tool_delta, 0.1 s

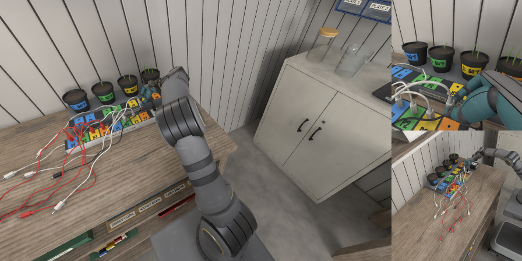R -229 474 573, -57 75 -34, -51 1 86, 0, tips 13 31 104, 13 50 105, 6 38 53. Base. Head -30 49. Camera 571, 0 75 66, 100 0 0

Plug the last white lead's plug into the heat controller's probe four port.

R494501507500502500500t503519492i503481491m500500500 B500500500
